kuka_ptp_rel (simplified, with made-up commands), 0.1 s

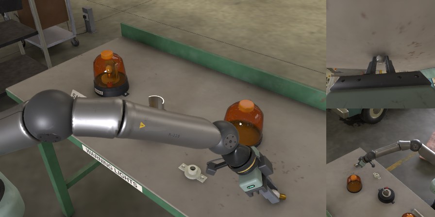R joints 65 56 28 63 -53 31 -139, 533 -641 18, 33 -56 -76, 86 51 0, 24. Torso joints 448. Camera -7 -753 662, 60 52 -61, 65 -76 -2

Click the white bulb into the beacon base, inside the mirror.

PTP_REL {A1 -0.55, A2 -1.98, A3 -0.55, A4 1.96, A5 0.44, A6 1.02, A7 2.04}
GRIP(15.1)
